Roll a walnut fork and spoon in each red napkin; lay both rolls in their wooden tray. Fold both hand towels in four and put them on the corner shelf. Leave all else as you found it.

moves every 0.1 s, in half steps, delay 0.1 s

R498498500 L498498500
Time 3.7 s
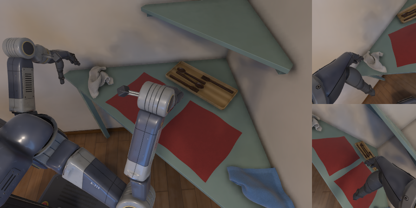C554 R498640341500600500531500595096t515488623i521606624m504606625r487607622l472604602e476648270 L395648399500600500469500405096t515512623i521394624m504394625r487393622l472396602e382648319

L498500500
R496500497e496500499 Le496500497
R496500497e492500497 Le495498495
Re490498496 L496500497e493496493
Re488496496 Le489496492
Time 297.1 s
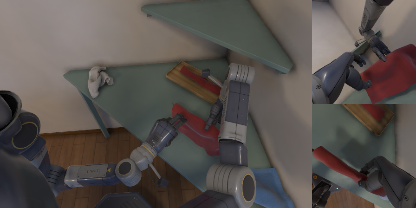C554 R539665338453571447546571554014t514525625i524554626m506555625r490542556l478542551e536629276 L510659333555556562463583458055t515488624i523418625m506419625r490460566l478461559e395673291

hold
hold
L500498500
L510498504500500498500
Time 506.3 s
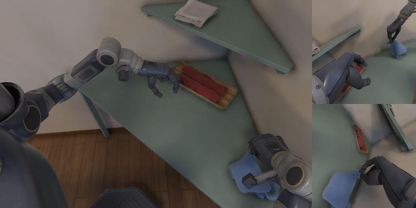C554 R571654306520597512486490599000t516547623i524561625m504541622r490543556l478542551e535648217 L500636357531593480406527478040t515481624i524426625m506426625r490460566l479461560e397642370

R480450521501496506500e530468513 L485506516490498500500
R480450523503496507500e529470519 L485506516490496500500
R478452523503496507500 L485508516490496500500
R478452523501496508500 L485508516490496500500e485504494
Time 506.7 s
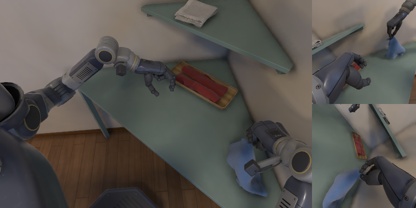C554 R567645310515598514484489598000t516547623i524561625m504541622r490543556l478542551e542641220 L497637360532591475407525474040t515481624i524426625m506426625r490460566l479461560e394645368

R478454525501496508500 L484508514490498500500
R476456525501496506500 L483508516492498501500
R476458525501496506500 L485508516490496500500
R476460525501496506500 L485508516490496500500
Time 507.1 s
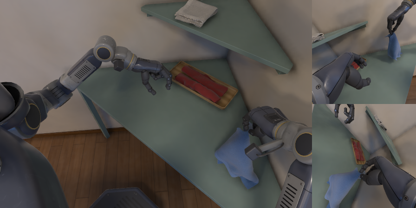C554 R562634317509598515481487597000t516547623i524562625m504541622r490543556l478542551e547635226 L494639364532589468407522470040t515481624i524426625m506426625r490460566l479461560e391646366

R476462525501498506500 L484508514490498500500
R474464526501498506500 L483508516490496500500
R473464528501496504500 L485508516490496500500
R473464528501496504500 L485508516492498501500
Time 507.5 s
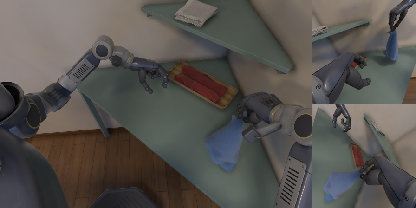C554 R556626323504599515480486597000t516547623i524562625m504541622r490543556l478542551e551629232 L491641368533586462408519465040t515481624i524426625m506426625r490460566l479461560e389648364

R471466528501496506500e512472528 L485508516492498501500
R471468528501496506500e510476526 L486508514490496500500
R469470530501496506500e509476534 L486508514490496500500
R469472532501496506500e507478533 L484508514490496500500
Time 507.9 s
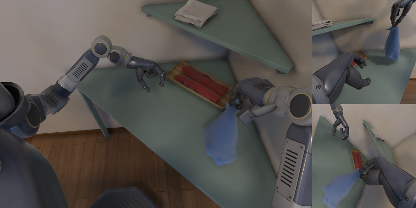C554 R551620328500599516478484596000t516547623i525562625m504541622r490543556l478542551e553623238 L488643371533584457409517463040t515481624i524426625m506426625r490460566l479461560e387650362

R471474530501498504500 L486506514492498501500
R481482517502498502500 L491504509494498499500
hold
hold
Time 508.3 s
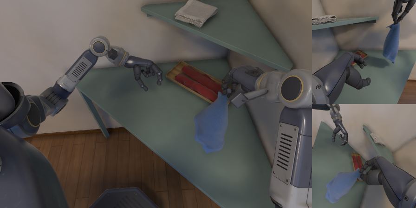C554 R545615335496599517476483596000t516547623i525562625m504541622r490543556l478542551e554619244 L486645374534581452410514459040t515481624i524426625m506426625r490460566l479461560e386651360

hold
hold
hold
hold
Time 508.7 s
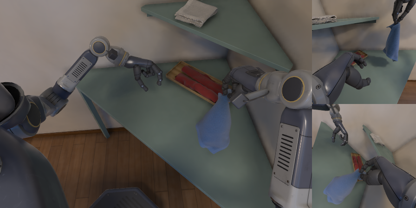C554 R546615334496598517476483596000t516547623i525562625m504541622r490543556l478542551e554619244 L486644373534581452410514459040t515481624i524426625m506426625r490460566l479461560e386651360

hold
hold
hold
hold
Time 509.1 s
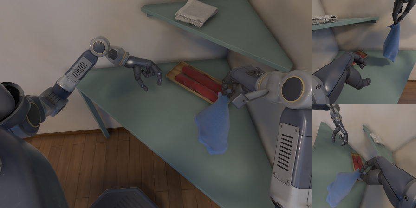C554 R546615335496598517476483596000t516547623i525562625m504541622r490543556l478542551e554619244 L486644373534581452410514459040t515480624i524426625m506426625r490460566l479461560e386651360

hold
hold
hold
hold
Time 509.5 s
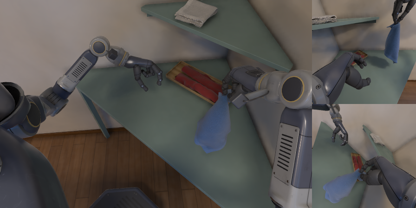C554 R546615335496598517476483596000t516547623i525562625m504541622r490543556l478542551e554619244 L486644373534581452410514459040t515481624i524426625m506426625r490460566l479461560e386651360

hold
hold
hold
hold
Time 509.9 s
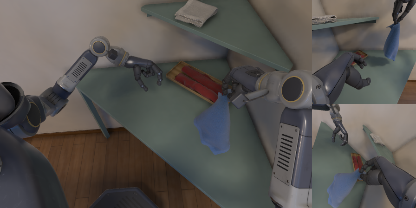C554 R546615335496598517476483596000t516547623i525562625m504541622r490543556l478542551e554619244 L486644373534581452410514459040t515481624i524426625m506426625r490460566l479461560e386651360

hold
hold
hold
hold
